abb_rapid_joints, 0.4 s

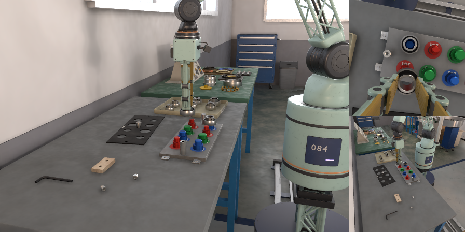R joints 63 24 127 -2 30 24, 281 -515 917, -2 -1 -100, 100 9 -2, 39. Torso joints 37. Base. Camera 1432 -188 1218, -91 -30 -29, -31 95 -1
MoveAbsJ [63.3,23.7,126.6,-2.4,29.9,23.7], vmax, fine, tool0;
g_MoveTo 38.7;
Set_torso [37.2];
Set_base [0.0,0.0,0.0];

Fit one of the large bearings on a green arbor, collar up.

MoveAbsJ [58.4,25.5,125.7,0.0,28.9,26.4], vmax, fine, tool0;
g_MoveTo 0.5;
Set_base [0.1,0.0,0.0];
